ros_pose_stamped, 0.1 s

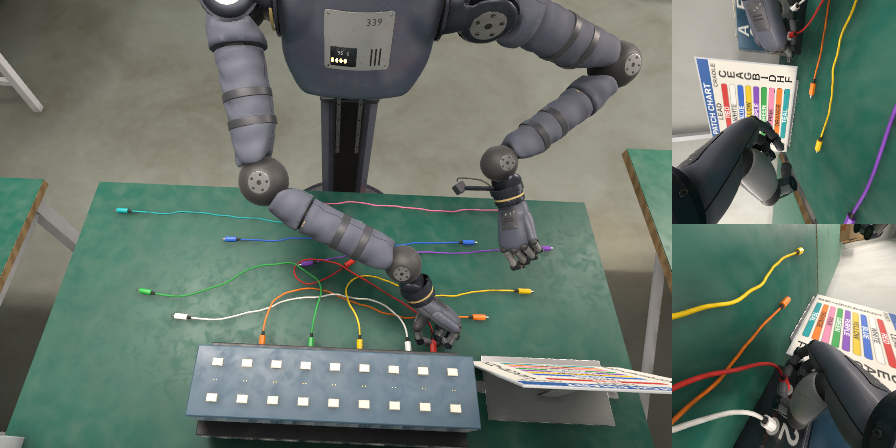R 576 182 835, 66 -11 -74, 3 99 -12, 2, tips 19 35 106, 19 59 107, 7 45 62, -10 43 56, -22 42 51. L 386 389 908, 20 66 -72, -96 28 0, 9, tips 18 -30 106, 17 -65 108, 7 -43 74, -10 -41 66, -21 -39 60. Base. Camera 791 -37 1760, -49 1 -87, -2 100 2
right_pose: {position: {x: 0.5757, y: 0.1822, z: 0.8347}, orientation: {x: -0.009, y: 0.933, z: -0.060, w: 0.356}}
right_gripper: {position: 0.0017}
right_thumb: {thumb_x: 0.0192, thumb_y: 0.0353, thumb_z: 0.1058}
right_index: {index_x: 0.0191, index_y: 0.0586, index_z: 0.1068}
right_middle: {middle_x: 0.0066, middle_y: 0.0453, middle_z: 0.0624}
right_ring: {ring_x: -0.0097, ring_y: 0.0429, ring_z: 0.0561}
right_little: {little_x: -0.0222, little_y: 0.0420, little_z: 0.0510}
left_pose: {position: {x: 0.3857, y: 0.3892, z: 0.9085}, orientation: {x: -0.555, y: 0.743, z: 0.223, w: 0.300}}
left_gripper: {position: 0.0094}
left_thumb: {thumb_x: 0.0180, thumb_y: -0.0296, thumb_z: 0.1064}
left_index: {index_x: 0.0174, index_y: -0.0648, index_z: 0.1082}
left_middle: {middle_x: 0.0067, middle_y: -0.0432, middle_z: 0.0737}
left_ring: {ring_x: -0.0098, ring_y: -0.0407, ring_z: 0.0660}
left_little: {little_x: -0.0211, little_y: -0.0389, little_z: 0.0596}
base: {forward: 0.0000, left: 0.0000, turn_left: 0.000}

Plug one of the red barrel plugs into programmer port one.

right_pose: {position: {x: 0.5818, y: 0.1785, z: 0.8346}, orientation: {x: -0.007, y: 0.932, z: -0.062, w: 0.357}}
right_gripper: {position: 0.0000}
right_thumb: {thumb_x: 0.0197, thumb_y: 0.0551, thumb_z: 0.0928}
right_index: {index_x: 0.0224, index_y: 0.0395, index_z: 0.0937}
right_middle: {middle_x: 0.0066, middle_y: 0.0453, middle_z: 0.0625}
right_ring: {ring_x: -0.0100, ring_y: 0.0436, ring_z: 0.0552}
right_little: {little_x: -0.0216, little_y: 0.0417, little_z: 0.0504}
left_pose: {position: {x: 0.3862, y: 0.3887, z: 0.9084}, orientation: {x: -0.555, y: 0.743, z: 0.224, w: 0.300}}
left_thumb: {thumb_x: 0.0185, thumb_y: -0.0300, thumb_z: 0.1067}
left_index: {index_x: 0.0171, index_y: -0.0638, index_z: 0.1081}
left_middle: {middle_x: 0.0067, middle_y: -0.0432, middle_z: 0.0738}
left_little: {little_x: -0.0208, little_y: -0.0389, little_z: 0.0597}
base: {forward: -0.0001, left: 0.0000, turn_left: 0.000}
